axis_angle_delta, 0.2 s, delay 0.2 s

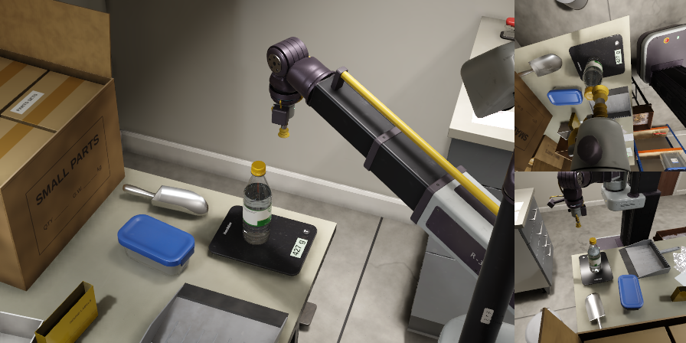R 393 631 289, 0 0 -100, 0 -100 0, 40. Camera -874 255 1306, 72 25 -65, 34 -94 2

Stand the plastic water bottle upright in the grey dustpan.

position: -4.7 2.7 -2.8; rotation: 0.70 0.70 0.14 0.2
